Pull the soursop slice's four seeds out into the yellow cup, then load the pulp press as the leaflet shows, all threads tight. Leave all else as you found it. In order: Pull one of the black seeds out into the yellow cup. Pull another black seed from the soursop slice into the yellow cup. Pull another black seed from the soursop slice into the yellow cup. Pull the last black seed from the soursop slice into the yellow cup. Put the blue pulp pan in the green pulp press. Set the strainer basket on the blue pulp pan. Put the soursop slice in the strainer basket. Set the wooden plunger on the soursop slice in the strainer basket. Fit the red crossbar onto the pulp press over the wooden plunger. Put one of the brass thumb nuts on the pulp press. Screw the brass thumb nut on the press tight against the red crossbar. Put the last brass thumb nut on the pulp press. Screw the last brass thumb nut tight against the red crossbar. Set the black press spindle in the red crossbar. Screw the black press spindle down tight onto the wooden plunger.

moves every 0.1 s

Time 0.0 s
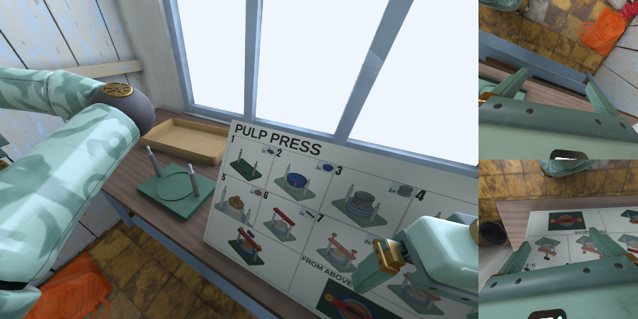C538 R554564262499600500406499533110e623526240 L383562306499600500405499533110e452525316 E519538

R500499499 L500500499
R498491500
R496477500500500500492
R493461500501502500500
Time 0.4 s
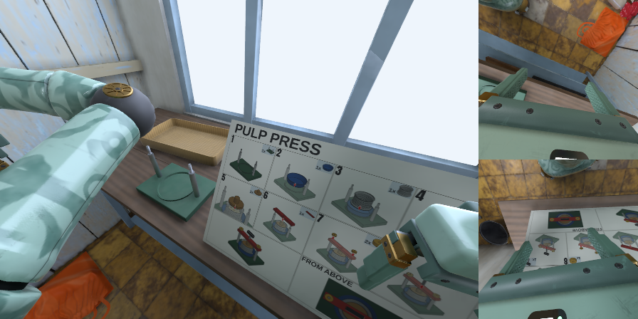C538 R553558262499600500406499534102e622523241 L383562306499600500405499533110e452526316 E519538

R492449501502504499478
R490443503504507498500
R489441506505511498481
R489444516506514498500
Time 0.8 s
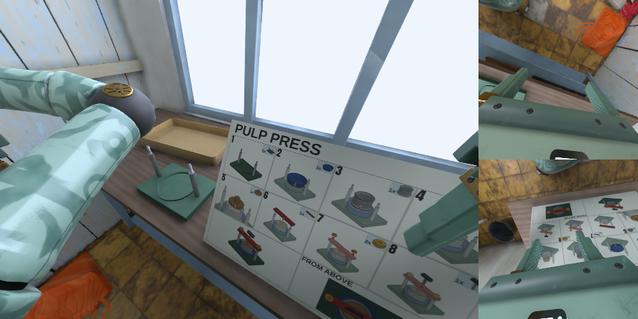C538 R549534264502600506411499545064e615507241 L383562306499600500405499533110e452526316 E519538

R489450527507515497482
R489462539507515497500 L500499500
R489474549507515497482
R491486556507514497500
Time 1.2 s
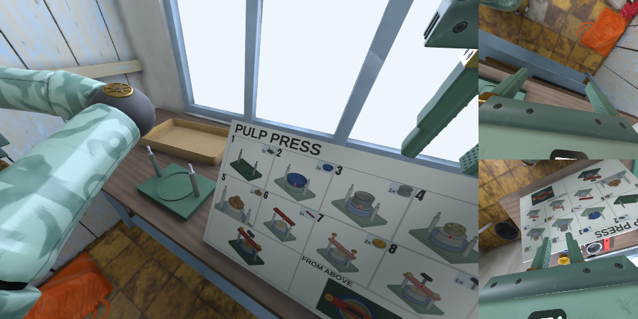C538 R545520281509599514422498563028e603493243 L383562306499600500405499532110e452526316 E519538

R493495558508514497489e472494520
R494502558508514497500e473501524
R494506558508514497500
R494507558508514497500
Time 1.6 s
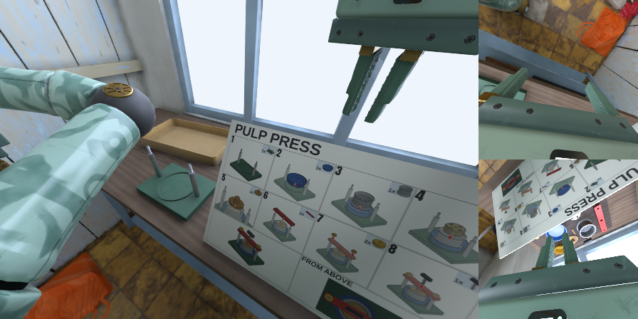C538 R542521305516596521436494577018e591492252 L383562306499600500405499533110e452526316 E519538

R495508558508514497500
R495508558507514497500
R495508557507514497500
R496507549507511497500
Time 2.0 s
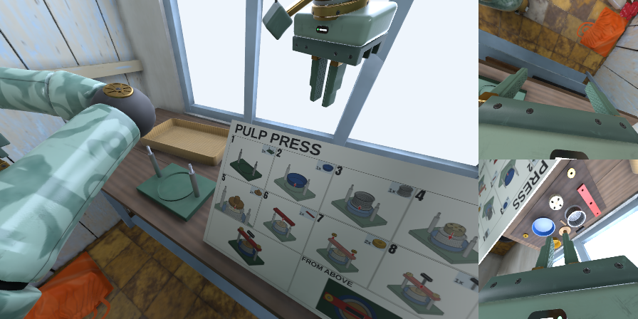C538 R540523329525593525453489587018e574494261 L383562306499600500405499533110e453526316 E519538

R497506539505507498500
R499504524503504499500
R500502511
hold
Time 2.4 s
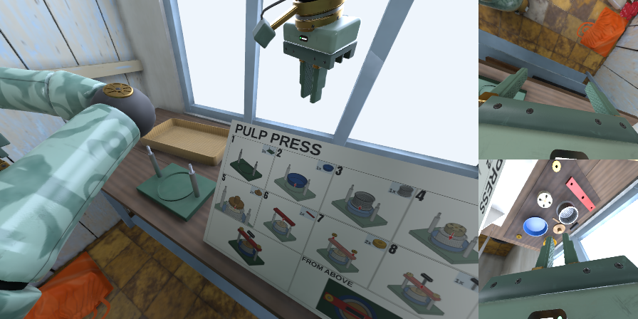C538 R540525337527592527457487589018e564497265 L383562306499600500405499533110e452526316 E519538

hold
hold
E490504
E466514
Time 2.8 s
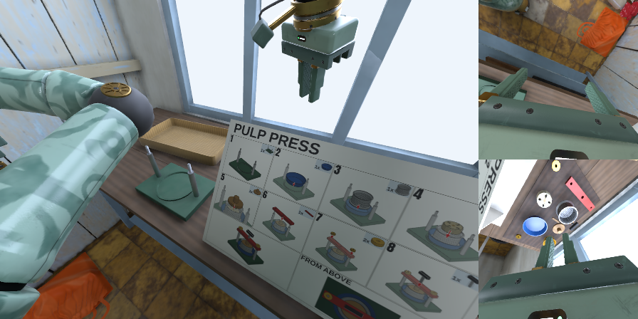C538 R538525338527592528455486588018e564497266 L381562304499600500405499531110e451525315 E518538

E432529
E400543
E377553
E371556
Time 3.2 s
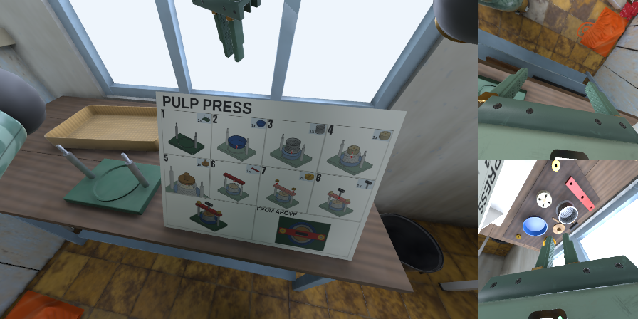C548 R491521345514592537424486563018e543493290 L361558252499600500400499491110e420522290 E495548

R500499499 E381551
E407540
E443524
hold
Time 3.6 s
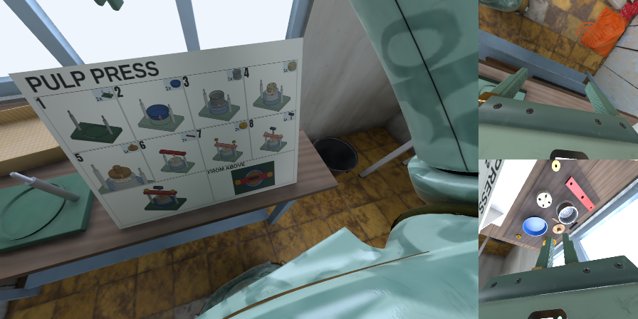C558 R449518335499592539406486530018e518490303 L363555200500600499411499454110e404518258 E473558

hold
hold
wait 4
R500500500 L500498499
Re500502502 L501495499e500497498
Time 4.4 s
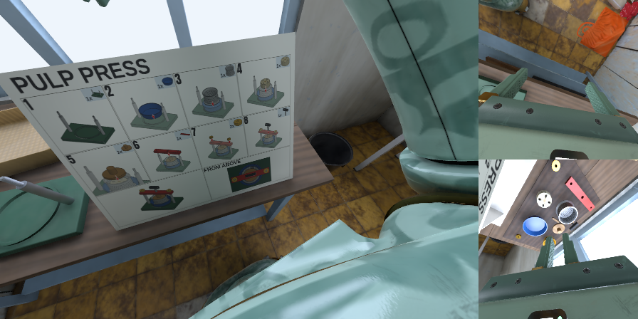C558 R447518334498592539405486529018e516490304 L363555198500600499412499453110e403518256 E472558

Re501500503 L501493499e501496498
R501500499e502497502 L501490499e503493497
Re502496501 L500488499e503490496
Re502495500 L500486499e504488496
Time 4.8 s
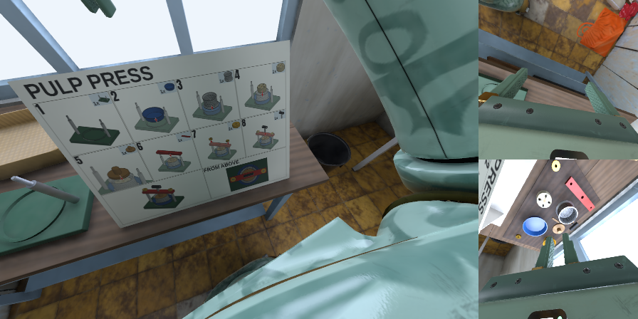C558 R446522336498592539405486529018e516493306 L362555200500600499412499453110e403519257 E472558

Re502494500 L501485499e504487496
Re502493499 L501482499e505485495
Re502493499 L501480499501500500500e506483494
Re503492499 L500479500e507482494
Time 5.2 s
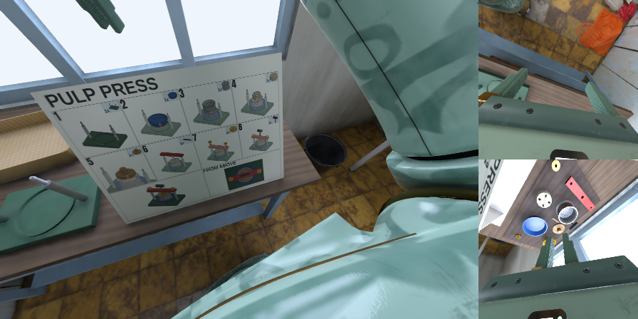C558 R444529340498592539405486528018e515498309 L361555203500600500412500453110e403520258 E472558

R501501499e503491498 L500479500e507482494
Re502491498 L501478500e507481494
Re502491497 L501477500e507480494
Re501491496 L500477499e507480494
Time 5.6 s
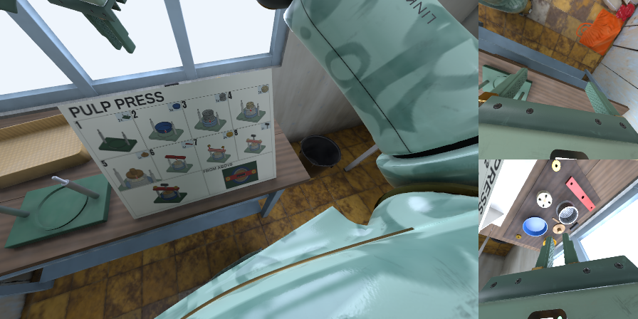C558 R441540345498592539405486528018e513504313 L358556208500600500412500453110e404522260 E472558

Re501491496 L500477499e506480494
Re501492496 L500478499e506480494
R500499500e501492496 L501478500e506481494
Re501491495 L501479500e506482494
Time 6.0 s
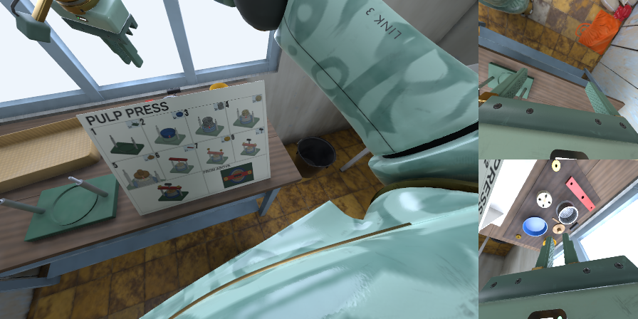C558 R439549349498592539405486528018e511510316 L356556212500600500412500453110e404523262 E472558

Re501492495 L500480500e506483495
Re501493496 L500482500e505484495
Re501494496 L500484500e504486496
R501499499e500494497 L500486500e503488497
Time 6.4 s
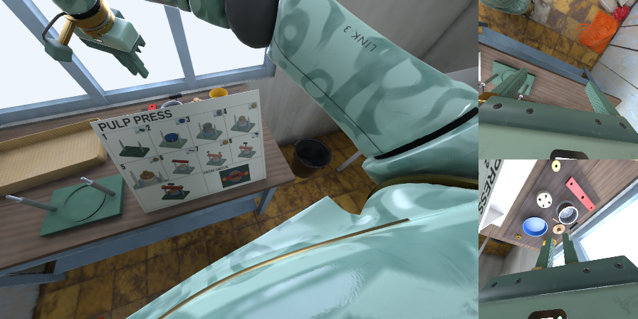C558 R437558353498592539405486528018e509515317 L354557216500600500412500453110e404525263 E472558

Re500495497 L500487500e503489497
L501489500e503491498
L501492500e502493498
R500499499 L500495499499500500500
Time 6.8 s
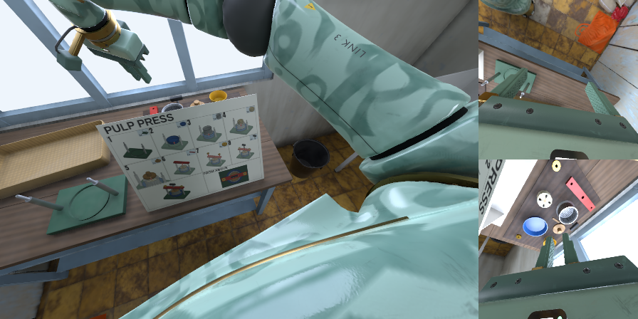C558 R436562355498592539405486528018e508518318 L353557218500600500412500453110e404526264 E472558

hold
hold
R501498500
hold
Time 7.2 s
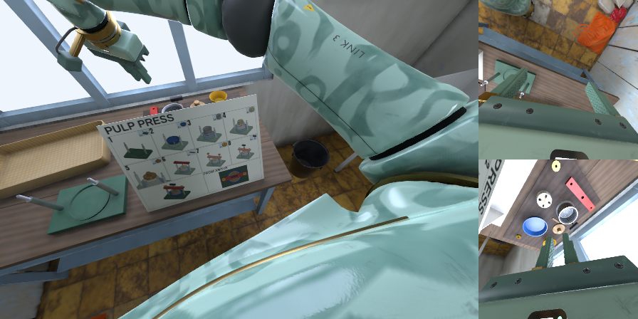C558 R436562355498592539405486528018e508518318 L352557218500600499412499453110e404526264 E472558

L501499500
hold
R501499500
R503499500 B500500501
R504499500500501500500 B501500503
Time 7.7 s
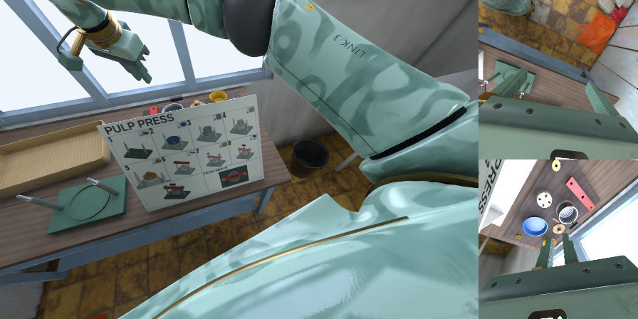C558 R436562355498592539405486528018e509518318 L353557218500600499412499453110e404526264 E472558

R505498501 B501500505
R507499502500501500500 B501500506
R509499502500502500500 B501501507
R510499502 B502501508
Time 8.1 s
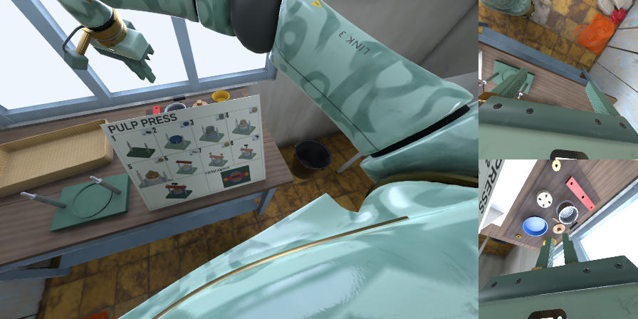C558 R439562356499592539406486530018e511518320 L353557218500600499412499453110e404526264 E472558

R511499502500502500500 B502501509
R512499503500502500500 B503500510
R515499503500503500500 B503500512
R516499503500503500500 B503500513
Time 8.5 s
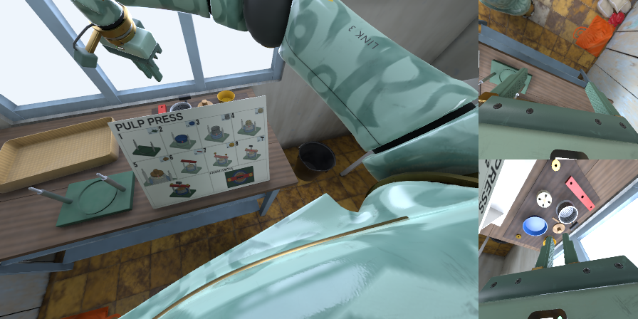C558 R444562357500592539407486533018e516517323 L353557218500600499412499453110e404525264 E472558

R517499504500503500500 B503501514
R517499504500503500500 B503501515
R519499504500503500500 B504501516
R521499503500503500500 B504501517
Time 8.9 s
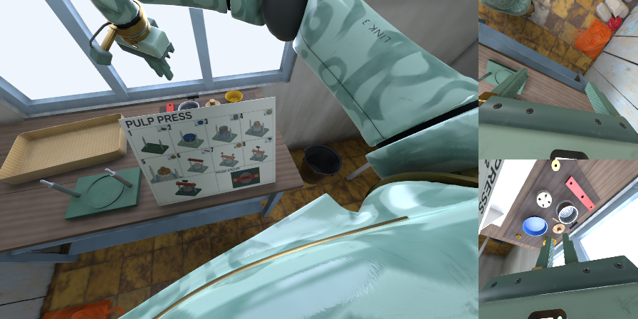C558 R451562359502592539408486537018e523516327 L353557218500600499412499453110e404525264 E472558

R522499504500504500500 B504501518
R523499503500504500500 B504501520
R524499503500504499500 B504501521
R525499503500504499500 B505501521
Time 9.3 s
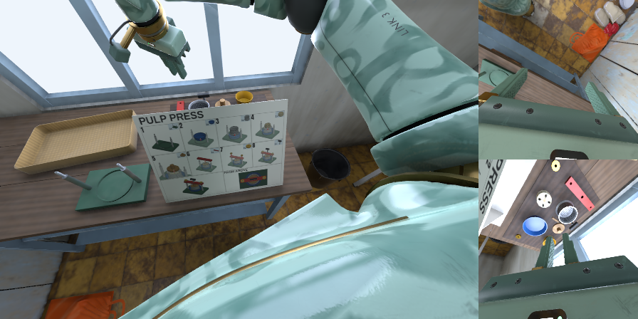C558 R461562360504592539410486542018e531515330 L353557218500600499412499453110e404525264 E472558

R526499503500504500500 B505501521
R527499503500505500500 B505502522
R527500503500505500500 B505502523
R527499501500505500500 B505501524
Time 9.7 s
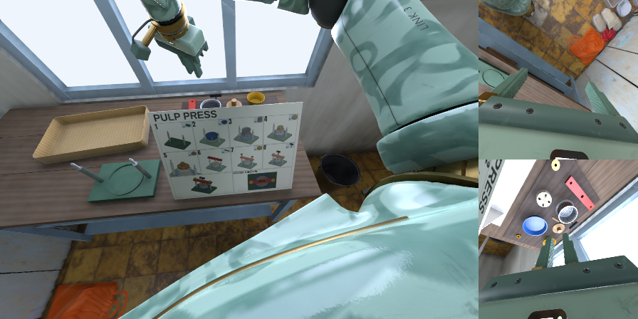C558 R472562362506592539413486548018e541514333 L353557218500600499412499453110e404525264 E472558

R529499501500505500500 B505501524
R530499501500505500500e525503504 B506501524
R530499501500505499500 B506502525
R530500500499505499500 B506502525
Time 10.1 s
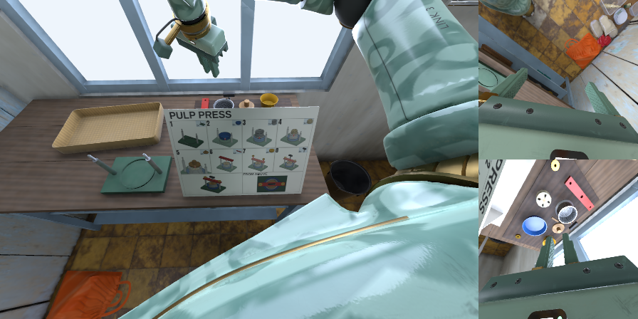C558 R484562363509592538417486554018e552515334 L353557218500600499412499453110e404526264 E472558

R530500499500505500500 B505501525
R531499499500505500500 B505501526
R532499498500505500500 B506501526
R530499497500505499500 B506502526
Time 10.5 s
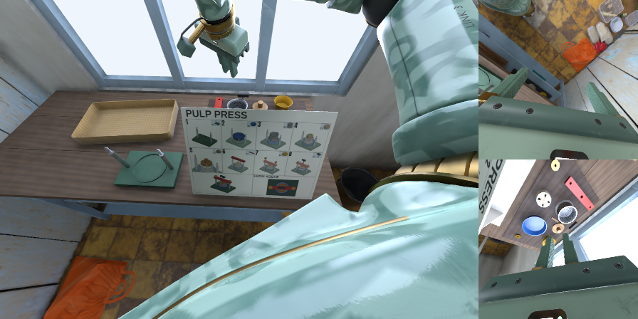C558 R497562362511592538421485559018e563514334 L352557218500600499412499453110e403526264 E472558

R530500497500505499500 B506502526
R531500497499506500500 B506502526
R531499496499505500500 B506501525
R530500496500505500500 B505501525
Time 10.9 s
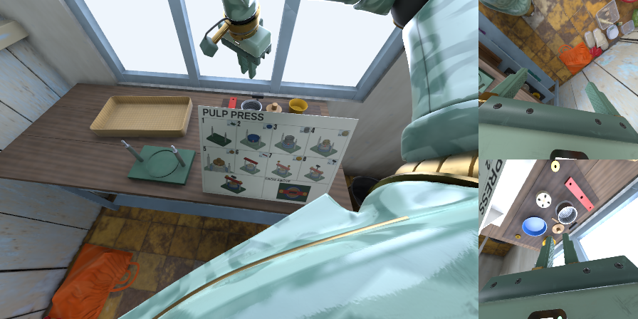C558 R510562361514592536426486565018e574515333 L353557218500600499412499453110e404526264 E472558

R529499495500505500500 B505501525
R529499494500505499500 B506501525
R528499494500505499500 B506502524
R527500494500505500500 B505502524
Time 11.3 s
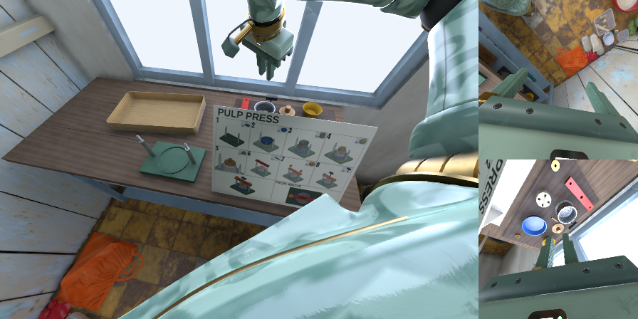C558 R522562359517592535430486570018e585515329 L353557218500600499412499453110e404526264 E472558

R527500493500505500500 B505501523
R526499492500505500500 B505501523
R526500493500504500500 B505501522
R524500494500504499500 B505501521
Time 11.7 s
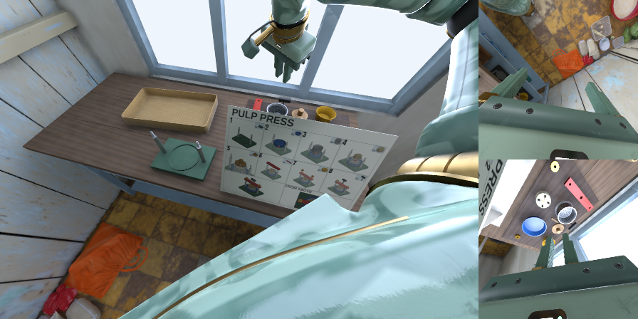C558 R533562357519592534435485575018e594516325 L353557218500600499412499453110e404526264 E472558

R523499493500504499500 B505501520
R522499493500504500500 B504501520
R521499492500504500500 B504501519
R520500492499504500500 B504501518
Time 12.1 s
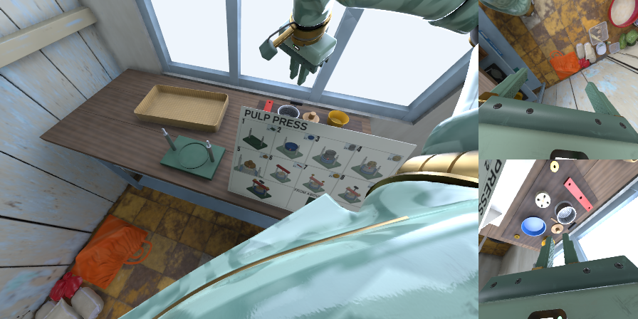C558 R542562354521592533440486578018e602518321 L353557218500600499412499453110e404526264 E472558

R518500493499503500500 B504501516
R517500494500503500500 B503501515
R516499494500503499500 B503501515
R515499493500503499500 B503501514
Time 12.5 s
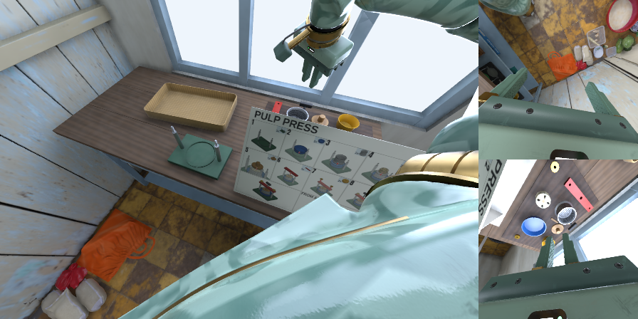C558 R549562351523592532443486581018e607520317 L353557218500600499412499453110e404526264 E472558

R513500494500503500500 B503501512
R512500495 B503501511
R511499495500502500500 B502500510
R510499495 B502500509
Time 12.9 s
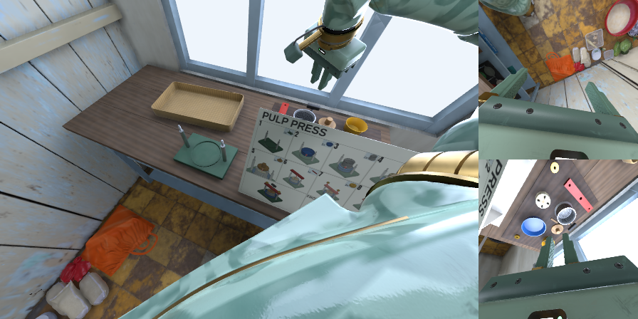C558 R555562349524592531446486583018e611522313 L353557218500600499412499453110e404526264 E472558

R509500496500502500500 B502500507
R506500497 B501501506
R505500498 B501500505
R504499497 B501500504
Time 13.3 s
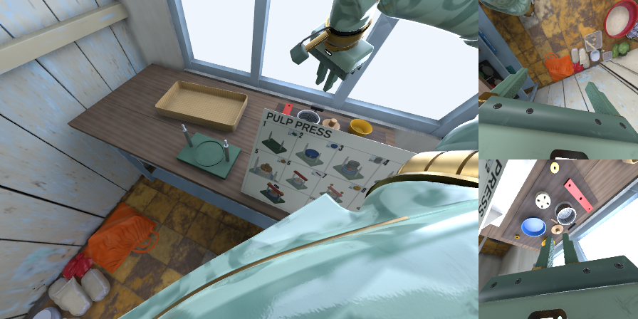C558 R557562348524592531447486584018e614523311 L353557218500600499412499453110e404526264 E472558

R503500498500501500500
hold
hold
hold
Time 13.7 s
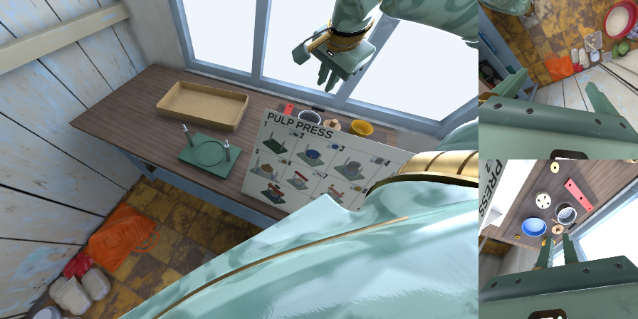C558 R558562348524592530448486584018e614524311 L353557218500600499412499453110e404526264 E472558

R506510503498504502500
R513522508495509504500
R519535512493515507500
R521544513492519509500
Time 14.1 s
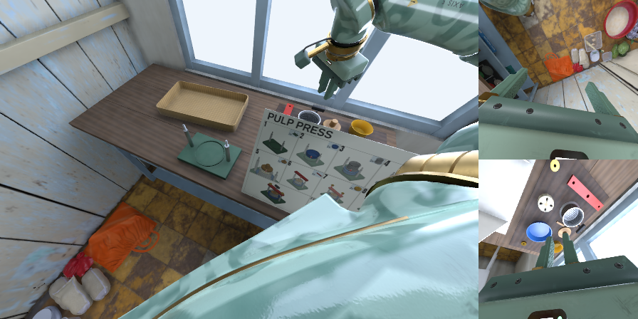C558 R564573351521596519463490592018e616528309 L353557218500600499412499453110e404526264 E472558

R517552511492521511500
R512557507492521512500
R506559504493521513500
R503559502494520513500
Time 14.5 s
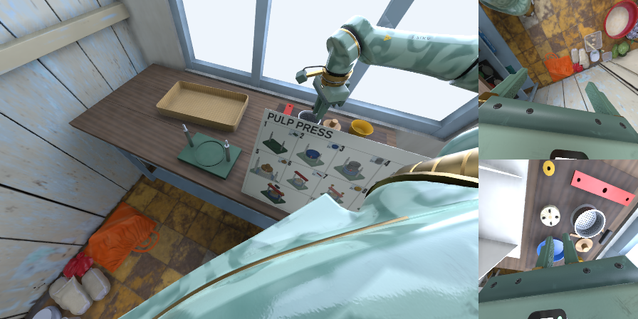C558 R568597354508600503494497600018e619533306 L353557218500600499412499453110e404526264 E472558

R501558501496515510500
R500554500498510506500
R499542500500505503500
R499529500
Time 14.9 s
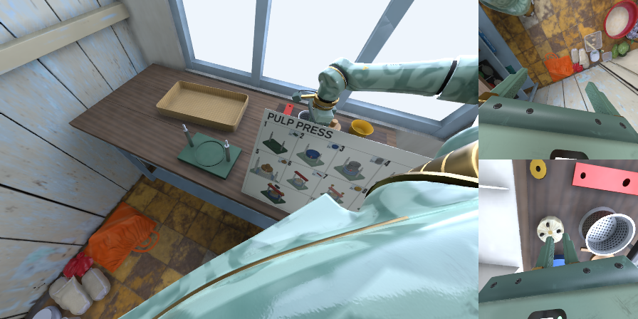C558 R568618355501600500507500600018e618536307 L353557218500600499412499453110e404526264 E472558

R499515499
R500505499
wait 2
R500499500
hold
R500498500
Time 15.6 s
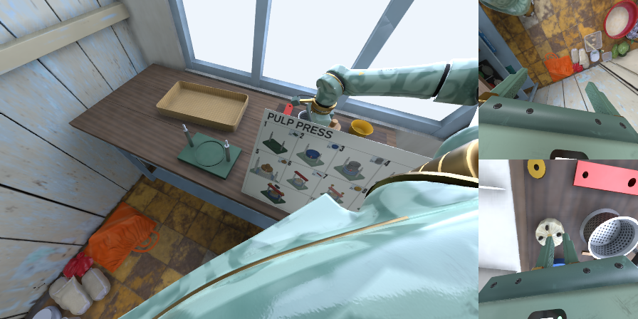C558 R568621355500600500506500600018e617537308 L353557218500600499412499453110e404526264 E472558

hold
hold
hold
R501509500500500501500
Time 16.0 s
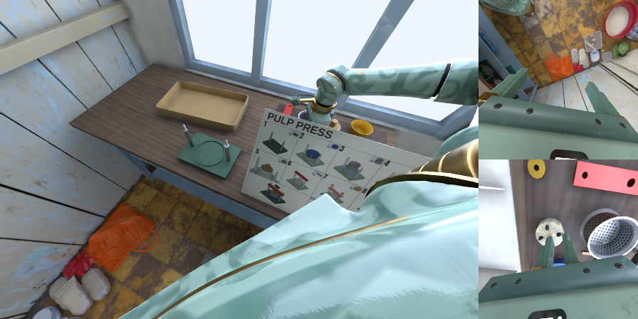C558 R568620355500600500506500600018e617537308 L353557218500600499412499453110e404526264 E472558

R502517500
R501519500
R500515500
R500508500
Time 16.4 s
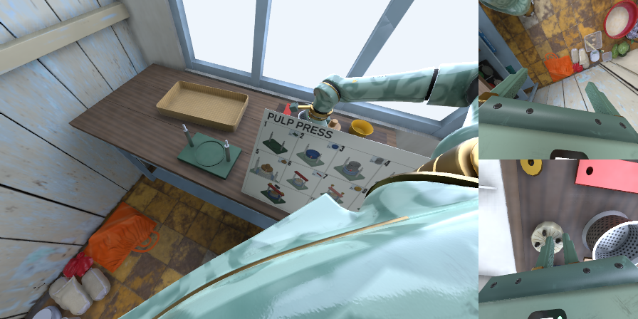C558 R569628355500600500506500600018e616538310 L353557218500600499412499453110e404526264 E472558

hold
hold
R500499499500500500497
hold
R500500500500500500497
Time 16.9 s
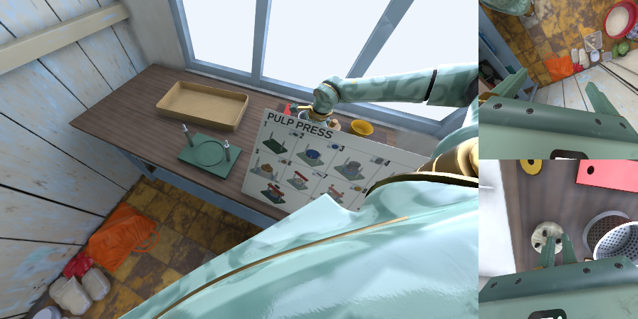C558 R569628355500600500506500600015e616538310 L353557218500600499412499453110e404526264 E472558

hold
R500500499500500500497
hold
hold
hold
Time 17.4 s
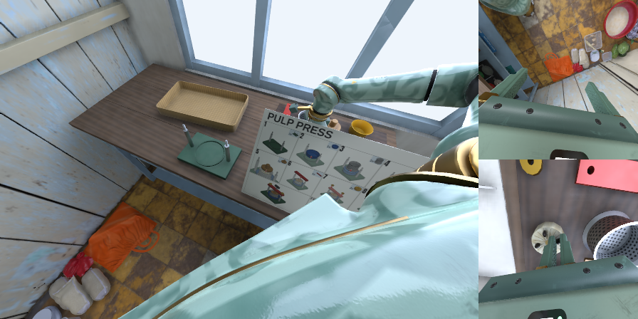C558 R569628355500600500506500600009e615538310 L353557218500600499412499453110e404526264 E472558

R500499500500500494500e493497508
R500498500499500488500
R500498501499500486500
R500499500499500486500
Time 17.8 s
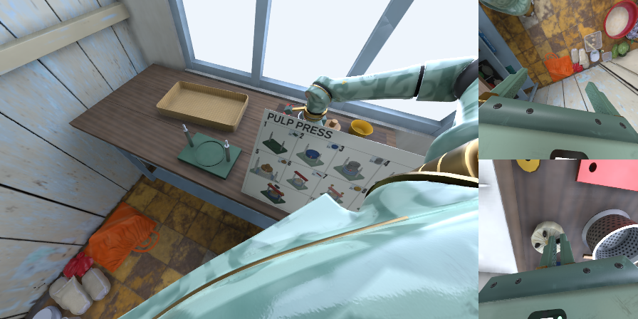C558 R569628355513599499506500600009e611538315 L353557218500600499412499453110e404526264 E472558

R500499500499500486500
R499498499499500486500
R500495499499500491500
R500491500
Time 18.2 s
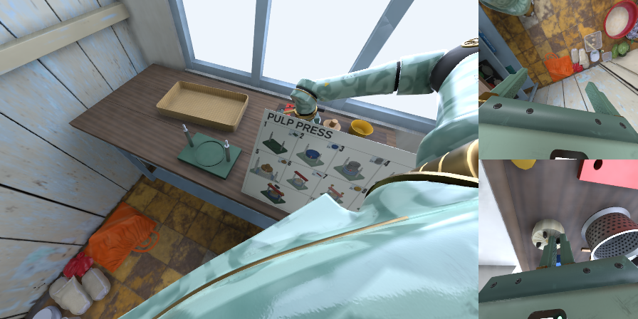C558 R569627355530595498506500600009e604537321 L353557218500600499412499453110e404526264 E472558

hold
R500497499
hold
hold
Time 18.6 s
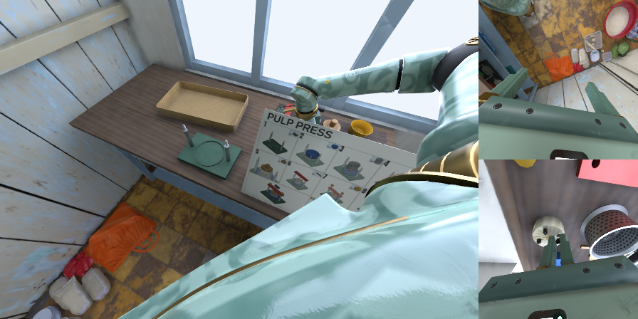C558 R569625355530595498506500600009e605537321 L353557218500600499412499453110e404526264 E472558

hold
hold
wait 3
R508492501500500501500
R519484504500500502500
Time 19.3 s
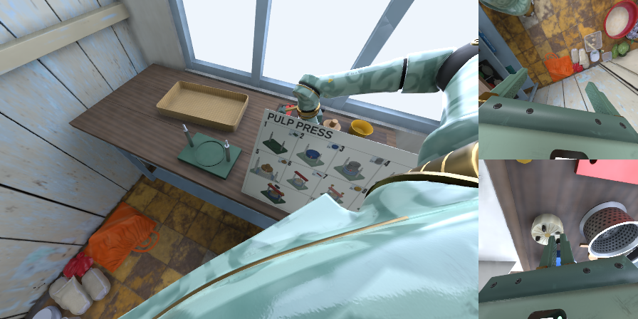C558 R571623355530596498506500600009e606536320 L353557218500600499412499453110e404526264 E472558

R535484508501500505500
R548489511501500507500
R556494513501500508500
R559496513500500507500
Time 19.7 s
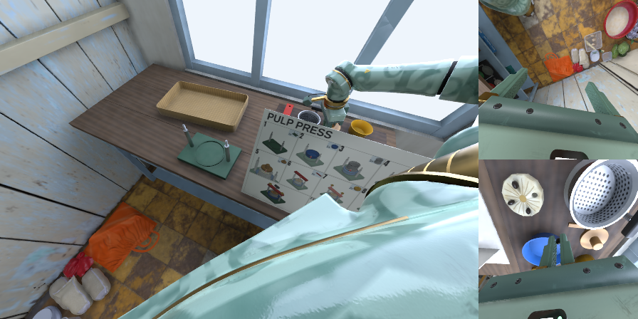C558 R591619360520598499506500600009e618536308 L352557218500600499412499453110e404526264 E472558

R559497513500500507500
R558497513501500508500
R558498513501500508500
R558498513501500507500
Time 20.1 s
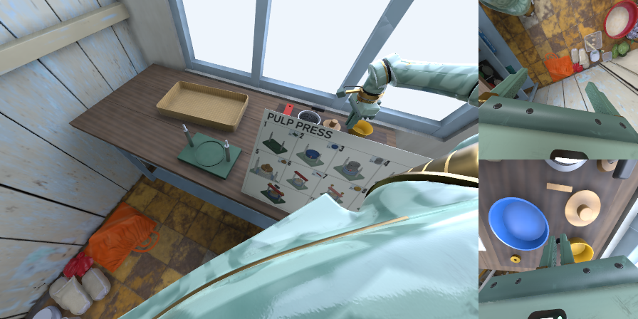C558 R616618366508600499507500600009e623537299 L352557218500600499412499453110e404526264 E472558

R556499514501500507500
R552501513500499507500
R539505509500499505500
R524509506501500502500
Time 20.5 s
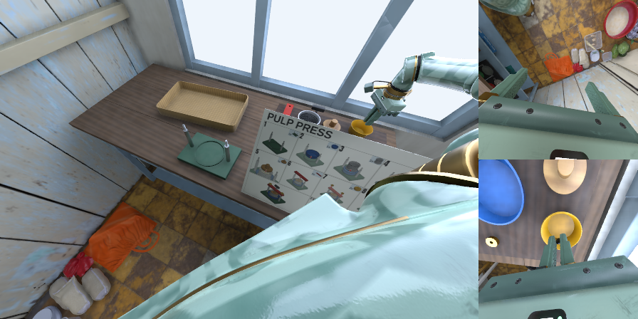C558 R635619370500600499506501600009e620537304 L352557218500600499412499453110e404526264 E472558

R511507503
hold
hold
R500500499500500500500
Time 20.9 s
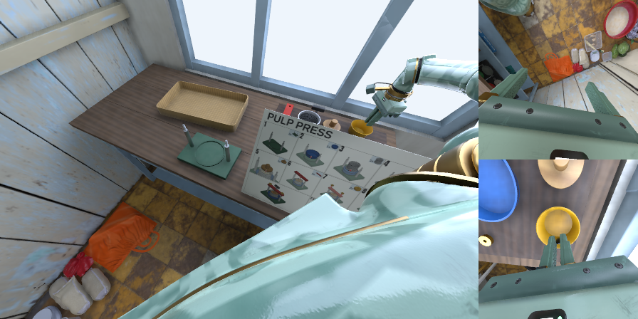C558 R637620371500600500506500600009e619538306 L352557218500600499412499453110e404526264 E472558

hold
hold
R502512501
R503524501
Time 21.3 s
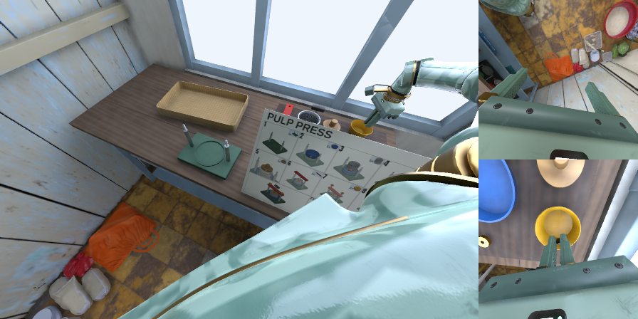C558 R638624371500600500506500600009e618539307 L352557218500600499412499453110e404526265 E472558

R502528501
R501523500
R500513499
R500504499500500500505
